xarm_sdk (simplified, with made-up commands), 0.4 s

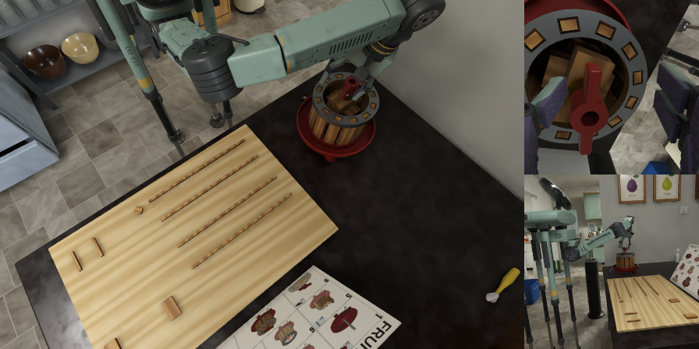R 593 304 998, -23 -15 -96, -79 -55 28, 80. Base. Camera 938 -102 1551, -36 19 -91, 46 89 0
arm.set_servo_cartesian([593.4, 303.9, 998.2, 163.9, 0.4, -55.2])
arm.set_gripper_position(567)
base.move(0.0, 0.0, 0.0)

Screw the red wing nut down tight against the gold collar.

arm.set_servo_cartesian([553.4, 268.9, 998.5, 163.3, 0.1, -38.9])
base.move(-0.2, 0.1, 0.0)
